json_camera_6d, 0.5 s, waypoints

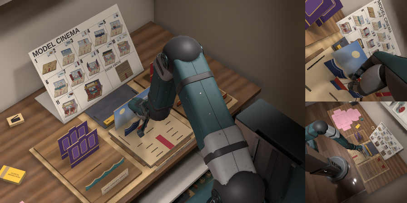R -37 56 1706, 16 44 88, -68 -60 42, 0, tips 15 37 124, 16 55 126, 7 45 63. Base. Camera 1380, 0 -69 -73
{"arm": {"position": [-0.037, 0.056, 1.706], "rotation": [-0.716, 0.668, -0.204, -0.680, -0.599, 0.424], "gripper": 0.000, "thumb": [0.015, 0.037, 0.124], "index": [0.016, 0.055, 0.126], "middle": [0.007, 0.045, 0.063]}, "base": [0.000, 0.000, 0.000]}

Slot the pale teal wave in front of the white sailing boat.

{"arm": {"position": [-0.037, 0.053, 1.703], "rotation": [-0.716, 0.668, -0.203, -0.680, -0.599, 0.424], "gripper": 0.006, "thumb": [0.015, 0.032, 0.124], "index": [0.015, 0.062, 0.125], "middle": [0.007, 0.045, 0.072]}, "base": [0.000, 0.000, 0.000]}
